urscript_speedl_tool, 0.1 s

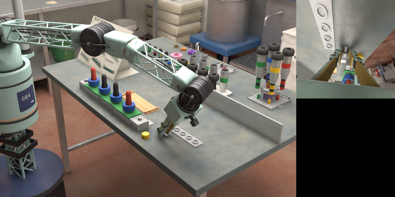R 66 909 1400, -34 82 46, -80 0 -60, 26. Base. Camera 939, 0 47 88, 100 0 0

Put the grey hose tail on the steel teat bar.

speedl(in_tool([-0.039, 0.009, -0.046, -0.15, 0.04, 0.21]), a=5)
rq_move(231)
set_base([0.000, 0.000, 0.00])
